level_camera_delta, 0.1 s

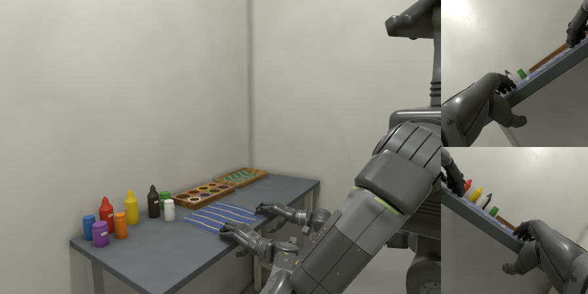R 162 470 1023, -68 62 38, -54 -78 31, 70, tips 15 4 124, 21 89 125, 4 90 125, -13 90 121, -28 92 108. L 31 469 864, -55 62 56, 43 78 -45, 70, tips 15 -4 125, 21 -89 126, 4 -89 125, -12 -90 122, -27 -88 109. Base. Camera 448, 0 16 99, 100 3 0

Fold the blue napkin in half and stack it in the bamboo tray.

R501505499500500500501t500500500i500499500m500499500r500499500l500500500 L500505500501500501501t500500500i500500500m500500500r500500500l499496499 B500500500
